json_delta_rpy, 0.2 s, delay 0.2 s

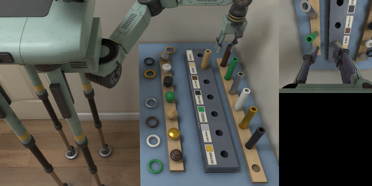R 740 155 194, 0 0 -100, -100 0 0, 45. Base. Camera 356 -656 901, 1 62 -78, 100 -1 0

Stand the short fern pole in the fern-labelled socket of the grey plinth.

{"arm": {"position": {"x": 19.3, "y": -5.2, "z": -10.3}}}
